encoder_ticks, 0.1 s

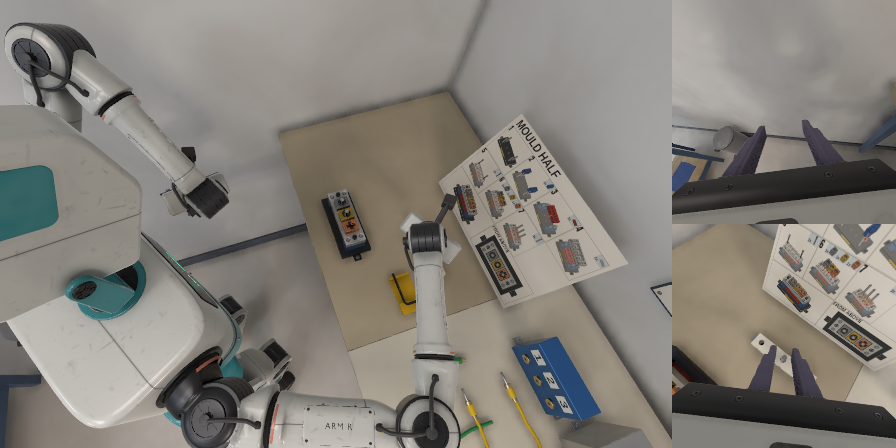R joints 97 55 -96 94 -106 66 42, 623 -311 1001, 52 1 -85, 1 -100 0, 28. L joints 142 9 -123 128 -53 95 162, 274 227 1066, 1 73 -69, 96 -21 -20, 67. Torso joints 372. Base. Camera 205 -334 1780, 32 27 -91, 67 -75 1
3156,2676,960,3116,841,2796,2529,28,3666,2147,651,3508,1444,3127,3887,67,372,0,0,2048

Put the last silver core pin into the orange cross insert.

3174,2674,924,3113,843,2776,2536,28,3668,2149,652,3507,1446,3130,3885,67,370,0,0,2048
